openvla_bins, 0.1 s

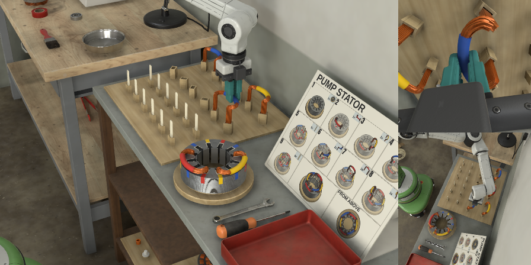R 101 -108 1810, 1 83 55, -90 25 -36, 14. Base. Camera 1007, -1 -84 -55

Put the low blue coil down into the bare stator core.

126 119 114 128 127 127 0 128 128 128
